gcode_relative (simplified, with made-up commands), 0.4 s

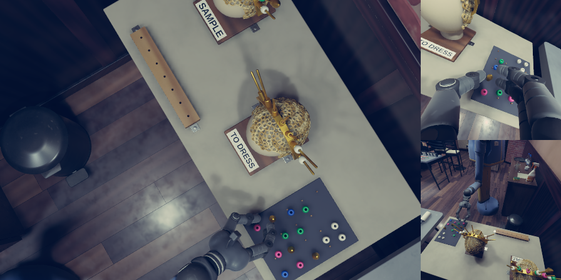R 476 -872 104, 42 -66 -62, -69 -68 25, 21, tips 0 -22 177, 15 21 178, -15 21 178. Base. Camera 574 -758 1520, 9 1 -100, -2 -100 -1

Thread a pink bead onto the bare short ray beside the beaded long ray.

G91 G1 X-9.1 Y5.2 Z-38.9 A-1.2 B1.8 C0.4 S20.4
